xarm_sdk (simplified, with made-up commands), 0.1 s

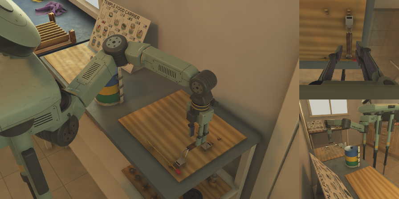R 660 -220 902, 0 0 -100, 0 -100 0, 38. Base. Camera 36 -776 1742, 46 63 -63, 80 -59 0
arm.set_servo_cartesian([659.9, -220.2, 901.7, 179.9, -0.1, 0.2])
arm.set_gripper_position(268)
base.move(0.0, 0.0, 0.0)

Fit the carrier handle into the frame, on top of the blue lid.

arm.set_servo_cartesian([661.3, -220.0, 893.7, 179.9, -0.1, 0.2])
